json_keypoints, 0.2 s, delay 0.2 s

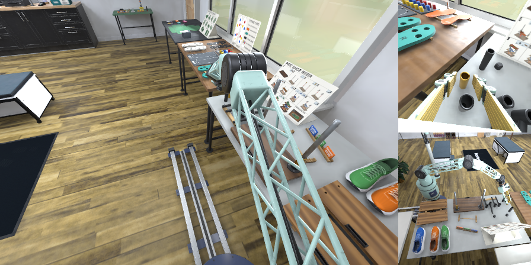R 1040 696 64, 70 -6 -71, -9 -100 0, 54. Base. Head 37 48. Camera 43 258 731, 53 41 -74, 61 -80 0
{"arm": {"points": [956.4, 703.8, 149.7, 1043.5, 733.1, 64.1, 1036.9, 659.5, 64.1]}, "base": [0.0, 0.0, 0.000], "head": [0.651, 0.836]}

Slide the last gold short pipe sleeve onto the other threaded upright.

{"arm": {"points": [960.5, 703.4, 138.6, 1048.1, 733.6, 53.8, 1042.0, 660.0, 53.4]}, "head": [0.649, 0.837]}
